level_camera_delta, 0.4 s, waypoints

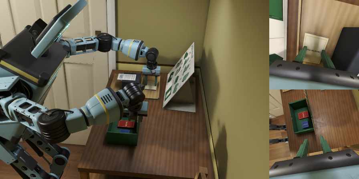R 18 810 1057, 5 89 45, 99 0 -11, 39. L 126 1011 1694, 1 100 0, -99 1 15, 49. Base. Camera 1041, 1 53 85, 100 -2 0

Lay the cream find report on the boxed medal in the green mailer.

R500500500 L496506502500499500501 B500500500
